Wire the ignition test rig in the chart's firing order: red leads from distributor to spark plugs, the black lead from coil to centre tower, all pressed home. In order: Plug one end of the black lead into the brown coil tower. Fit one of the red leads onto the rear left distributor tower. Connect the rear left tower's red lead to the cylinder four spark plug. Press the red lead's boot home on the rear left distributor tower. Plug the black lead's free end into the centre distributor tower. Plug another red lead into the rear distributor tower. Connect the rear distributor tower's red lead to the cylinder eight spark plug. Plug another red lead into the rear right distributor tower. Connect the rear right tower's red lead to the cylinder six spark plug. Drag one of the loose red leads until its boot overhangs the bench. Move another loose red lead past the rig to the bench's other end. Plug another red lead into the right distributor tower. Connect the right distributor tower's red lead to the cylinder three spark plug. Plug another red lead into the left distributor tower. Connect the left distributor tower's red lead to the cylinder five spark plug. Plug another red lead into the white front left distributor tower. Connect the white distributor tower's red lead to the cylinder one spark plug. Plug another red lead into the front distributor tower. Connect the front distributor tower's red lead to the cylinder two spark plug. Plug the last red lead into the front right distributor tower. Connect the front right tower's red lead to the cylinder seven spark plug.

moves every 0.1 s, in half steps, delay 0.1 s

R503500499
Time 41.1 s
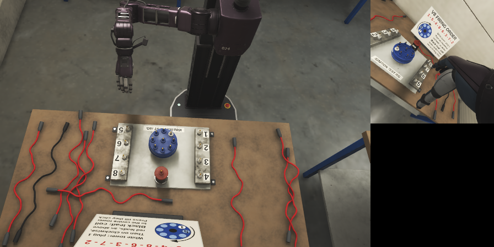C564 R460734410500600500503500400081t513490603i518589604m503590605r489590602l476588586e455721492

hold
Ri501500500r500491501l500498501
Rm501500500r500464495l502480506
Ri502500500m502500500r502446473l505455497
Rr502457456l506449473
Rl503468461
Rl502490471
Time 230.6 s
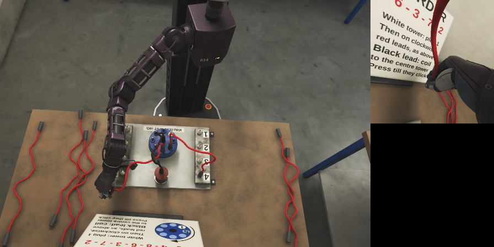C564 R447774306508597477452484414009t512530605i518551607m502553609r492534555l482533550e452745402

R466492575500476467500
R467496577501478468500
R473498584502478466500
R488502585503478469500
R528504565503482475500
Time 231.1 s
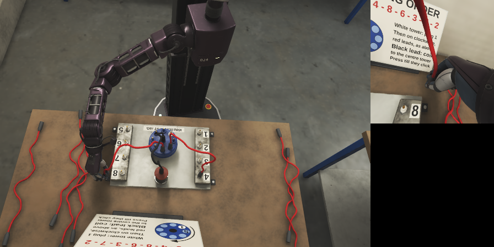C564 R441772327541590484468497405009t512530605i518551607m502553609r492534555l482533550e435738423

R563510540501490483500
R569524518501496492500
R553536509
R529532504
R513520501
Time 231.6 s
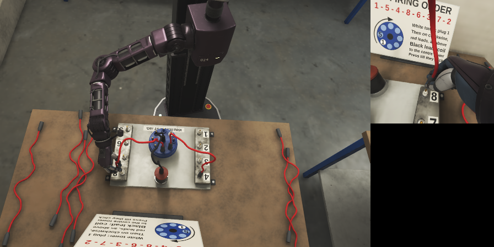C564 R453777332548587486473500404009t512530605i518551607m502553609r492534555l482533550e434739428

R502508501
R500504500
hold
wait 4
R504498500
hold
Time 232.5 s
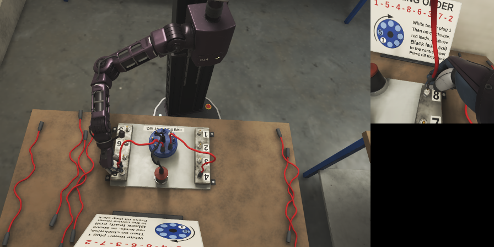C564 R453780332548587486473500404009t512530605i518551607m502553609r492534555l482533550e434741428

hold
hold
R505514502500500509500
R510526502501500518500
R510528502501500518500
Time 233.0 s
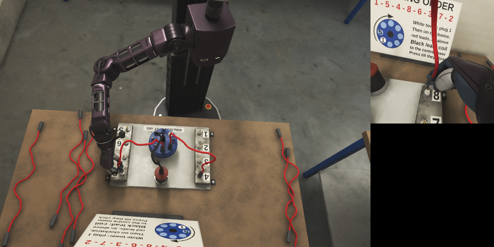C564 R454781332545588487473499404009t512530605i518551607m502553609r492534555l482533550e435741427

R505520502501500512500
R503512503
hold
R502504501
R503502499
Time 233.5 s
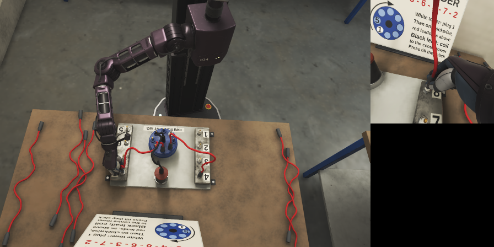C564 R454785332539591487473498404009t513530605i518551607m502553609r492534555l482533550e435742427

R503502499
hold
hold
hold
R502502501496500498500
R502504501495500498500
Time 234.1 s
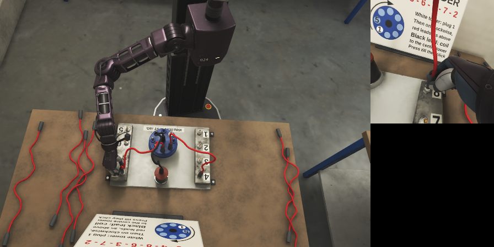C564 R454785332539591487473498404009t513530605i518551607m502553608r492534555l482533550e435742427

R504512502
R504520500
R506528501
R506530501
Rt496505498
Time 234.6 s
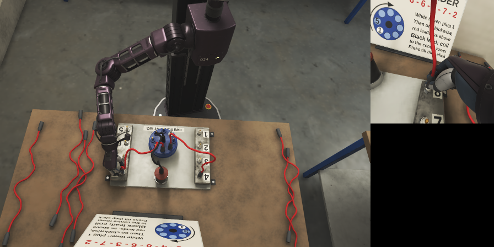C564 R454787332540590485473495404009t514530605i518551607m502552608r492534555l482533550e436744428

Rt495507498
Rt495511497
R505520502t496516495i499493498
Rt497522493
Rt497527490
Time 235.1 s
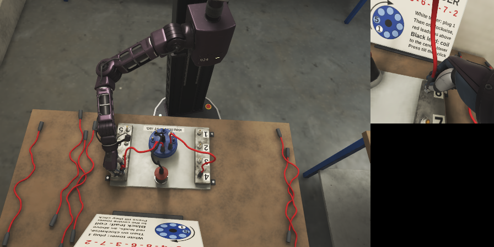C564 R454789332540590484473495404010t512527606i518548607m502551607r492534555l482533550e436745428

hold
hold
Rt494506497
Rt495509496
Rt495513494
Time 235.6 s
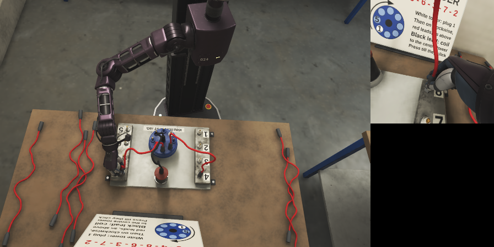C564 R454789332540590484473495404010t511528606i517549607m502552607r492534555l482533550e436745428

R504510502t497518492
R504502500t497523490
R503498499t498527489
R503496499
R503494499
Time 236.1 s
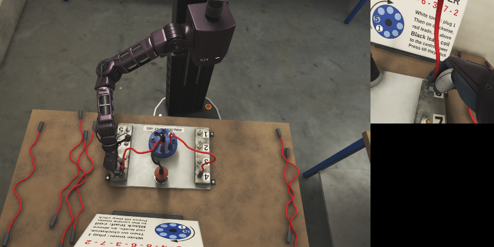C564 R454789332540591485473496404009t511529605i517548607m502552608r492534555l482533550e436745428

hold
hold
R503498499t496505499i500494498m501489496
R496496500t498502499i500497499m501495498
R468478508t501500500i500501500m500501500
R437454518t500499499i499504500m500504500
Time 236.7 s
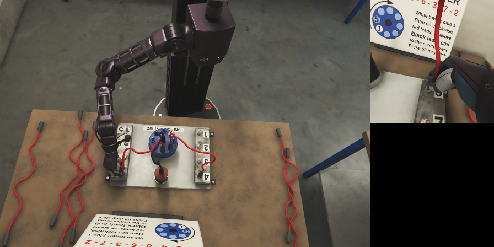C564 R454788332540591485473497404011t510526606i518548607m502552608r492534555l482533550e435744428

R412444524t500498499i499504500m499506500
R411452526t501490499i499514499m500511499
R426464523t501489500i501513499m502509499
R442468517t502493500i502509499m503506498
R464480512i503502499m503501499
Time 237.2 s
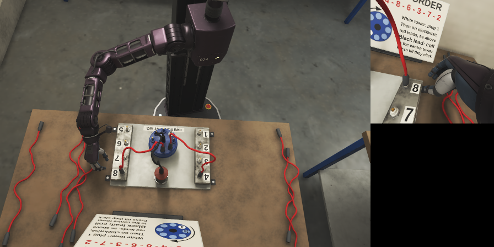C564 R436778336540590485473496404030t511519605i517561606m502562607r492534555l482533550e432737432

R482490505m502500499
R497500503
R500502500
hold
hold
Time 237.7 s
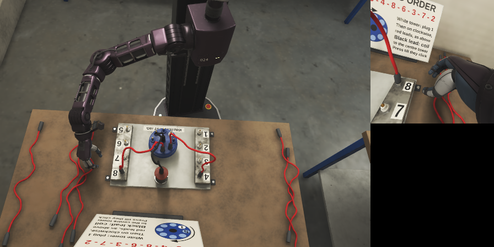C564 R430776338540591485473496404034t512516605i520562605m505563605r492534555l482533550e431736432

Rm500499500
hold
hold
hold
R502496501
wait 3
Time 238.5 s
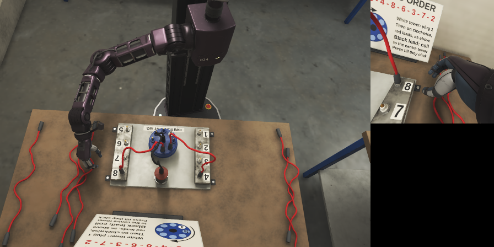C564 R430775338540591485473496404034t512516605i520562605m505562605r492534555l482533550e431736432

R504498502
R504490502e500488500
R504476502e501472498
R502458501e501456498
R504446502e500450500
R504438502e498446499
R503442503e498450499
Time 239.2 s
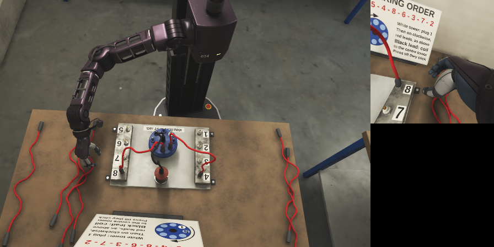C564 R430768338540591485473496404034t512516605i520562605m505562605r492534555l482533550e431728432

R501450503e501454498
R502454501e501456498
R502464501e502460496
R502480501e502474496
hold
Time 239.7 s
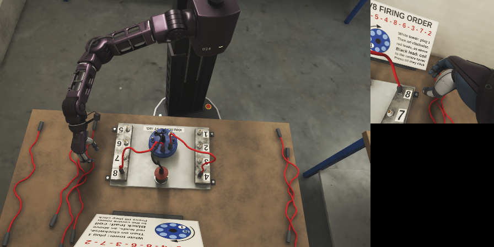C564 R430756338540591485473496404034t512516605i520562605m505562605r492534555l482533550e431716432

R504500502
hold
hold
hold
B498504492
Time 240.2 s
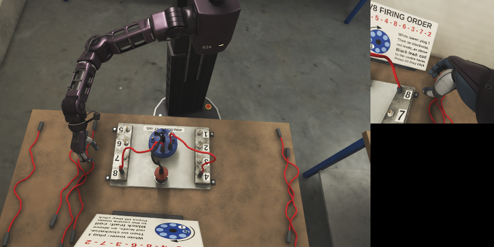C564 R430755338540591485473496404034t512516605i520562605m505562605r492534555l482533550e431715433

B493511476
B487520458
B483527445
B482530440
B483528441
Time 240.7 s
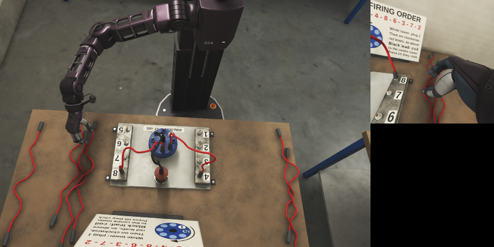C564 R419755365537591479458496409034t512516605i520562605m505562605r492534555l482533550e434715458

B486523451
B491515468
B496507486
hold
hold
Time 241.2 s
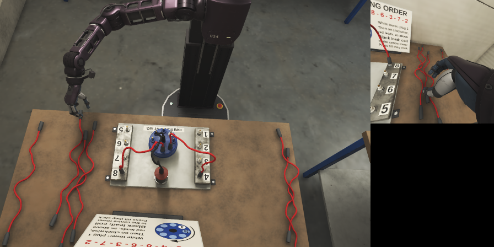C564 R414755384535591476449496414034t512516605i520562605m505562605r492534555l482533550e439715475

hold
hold
hold
hold
hold
